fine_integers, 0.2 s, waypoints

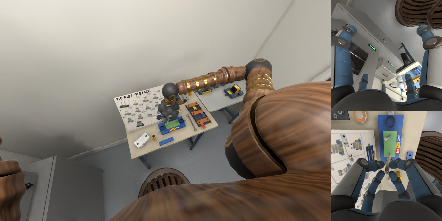R 484 -199 175, 9 -1 -100, -69 72 -8, 24, tips 0 -22 178, 21 0 178, 0 22 178, -21 -1 178. L 128 526 514, 0 0 -100, 0 -100 0, 195, tips 0 110 179, 110 0 179, 0 -110 179, -110 0 179. Base. Head -22 55. Camera 103 -27 850, 53 -22 -82, -38 -93 0
48440,-19897,17459,-11468,28347,-739,2416,0,-2206,17845,2141,21,17779,-37,2170,17798,-2121,-88,17797,12767,52610,51413,31409,-1,-32,19540,0,10976,17882,10984,0,17878,0,-10983,17879,-10984,1,17878,0,0,0,-3848,9583

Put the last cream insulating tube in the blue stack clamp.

48440,-19897,22459,-11474,28327,-611,2946,0,-2420,17874,2434,21,17830,16,2546,17859,-2483,-40,17848,12805,52590,51416,31406,-3,-15,19540,0,10978,17881,10986,0,17877,0,-10987,17877,-10987,1,17877,-12,-25,0,-3832,9588
